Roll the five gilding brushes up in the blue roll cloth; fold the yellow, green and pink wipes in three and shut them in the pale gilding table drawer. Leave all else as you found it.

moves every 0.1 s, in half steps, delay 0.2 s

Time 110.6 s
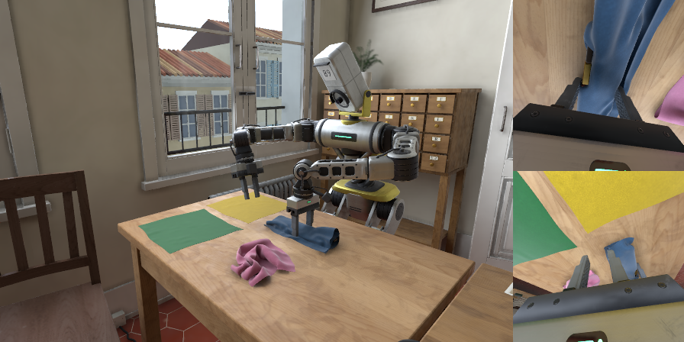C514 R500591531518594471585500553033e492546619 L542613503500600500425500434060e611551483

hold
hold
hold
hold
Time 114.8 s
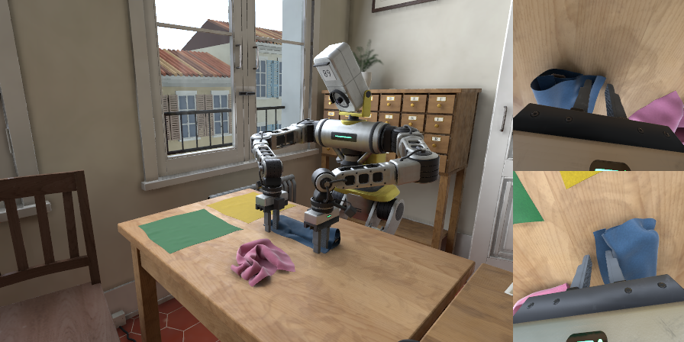C514 R516613511499600500574501567026e509550582 L551613473500600500426500433026e623550478

R502502501 L502504501
R502504504500500500491 L503504502500498500491
R502504504 L503504502
R503502502500500500478 L503502502500500500492
R503502502 L503502502500500500492
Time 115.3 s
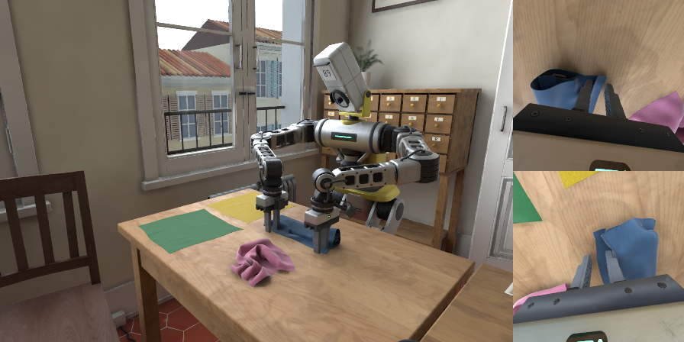C514 R517614511499600500574501567017e508550583 L552614474500600500427500432017e623551478

R503502502 L503502502500500500495
hold
hold
hold
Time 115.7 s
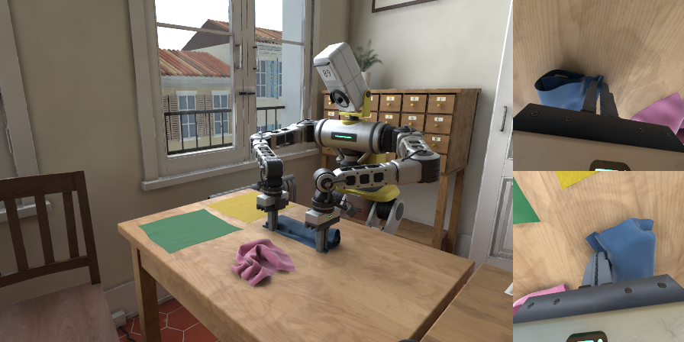C514 R517614512499600500574501567002e508550583 L552613474499600500427499432003e624550478

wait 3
R500490500 L502494501
R502476501 L500480500
R503460502 L502464501
R504450505 L503450502
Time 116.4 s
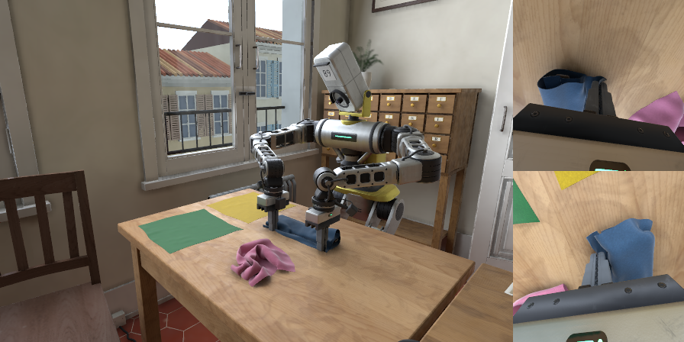C514 R517612512499600500574501567002e508549583 L552612474500600500426500432002e624550478

R507442507 L508442503e508466496
R512440511 L512440508
R519442515 L517442514
R524446519 L524446519
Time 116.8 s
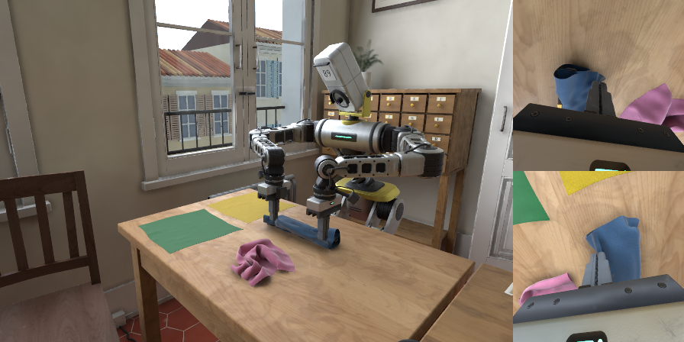C514 R519601513499600499574501567002e506543585 L553601475499600500426499432002e626543477

R529452525 L527450524
R531454529e492472512 L531456526501500498500
R536466532e490476518 L536464532
R541476536 L543474537
